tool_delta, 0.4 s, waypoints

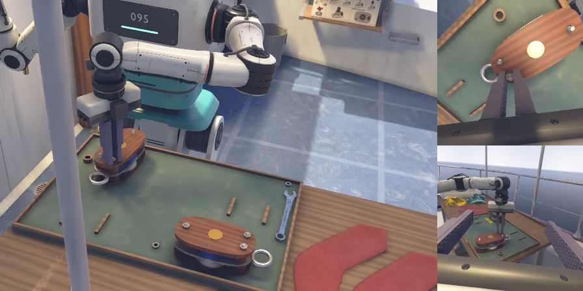R -459 438 1185, 61 7 -79, -79 7 -61, 128. L -184 684 900, 0 100 0, 72 0 69, 12. Base. Camera 770, 5 58 82, 100 -8 0

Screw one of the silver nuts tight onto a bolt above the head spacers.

R499500501 L500500506500500576495 B500500500
